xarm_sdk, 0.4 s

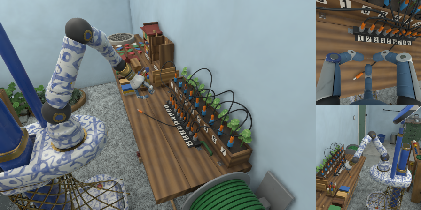R 517 173 122, 60 -26 -76, -42 -91 -2, 24, tips 0 -20 133, 17 10 133, -18 10 133. Base. Camera 278 -726 750, 24 76 -61, 95 -32 -3
arm.set_servo_cartesian([517.0, 173.0, 122.4, -178.6, -40.5, -25.7])
arm.set_gripper_position(146)
arm.move_thumb(0.0, -20.2, 132.7)
arm.move_index(17.3, 10.3, 132.7)
arm.move_middle(-17.7, 10.1, 132.9)
base.move(0.0, 0.0, 0.0)

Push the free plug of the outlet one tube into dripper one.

arm.set_servo_cartesian([476.7, 177.6, 118.2, -177.1, -18.4, -41.3])
arm.set_gripper_position(147)
arm.move_thumb(0.0, -20.8, 133.0)
arm.move_index(17.2, 10.3, 132.8)
arm.move_middle(-17.5, 10.1, 132.9)
